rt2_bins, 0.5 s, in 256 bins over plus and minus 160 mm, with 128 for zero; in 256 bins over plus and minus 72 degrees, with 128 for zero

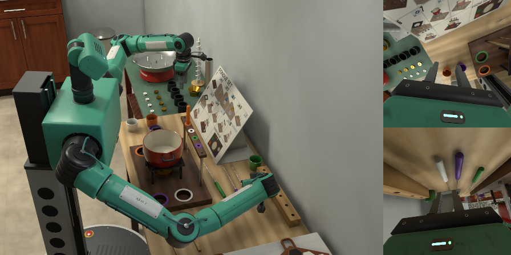R 672 17 64, -24 73 -63, -95 -31 1, 25. L 382 474 253, 0 -1 -100, -26 -97 1, 44. Base. Camera 478 -1348 1309, -2 81 -58, 100 4 2

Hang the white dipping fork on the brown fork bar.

0 127 136 100 128 127 129 196 128 128 128 128 128 128 153 128 128 128
